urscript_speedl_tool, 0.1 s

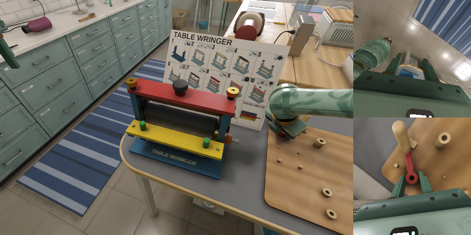R 380 472 390, 45 87 20, 43 -1 -90, 35. L -414 211 368, -1 100 0, 7 0 100, 54. Base. Head 7 45. Camera 498, 0 71 70, 100 0 0

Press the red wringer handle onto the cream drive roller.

speedl(in_tool([0.001, 0.005, -0.005, 0.00, 0.00, 0.00]), a=5) # right
rq_move(254) # right
speedl(in_tool([0.000, 0.000, 0.000, 0.00, 0.00, 0.00]), a=5) # left
rq_move(130) # left
set_base([0.000, 0.000, 0.00])
set_head([0.00, 0.00])
